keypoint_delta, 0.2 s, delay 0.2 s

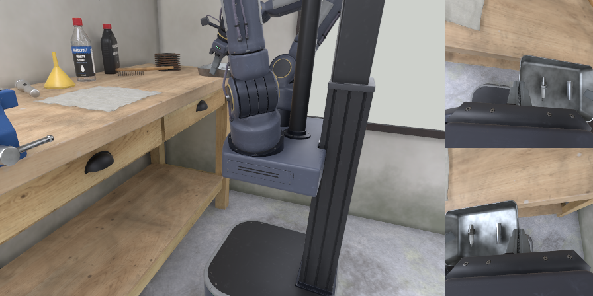R 47 148 1273, -46 89 -1, 35 20 92, 2. L -29 149 1093, -34 89 31, 34 -19 92, 2. Camera 1106, 1 38 92, 100 -1 0

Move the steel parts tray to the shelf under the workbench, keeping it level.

R516499499501501504498500496 L515499502500501496503499504
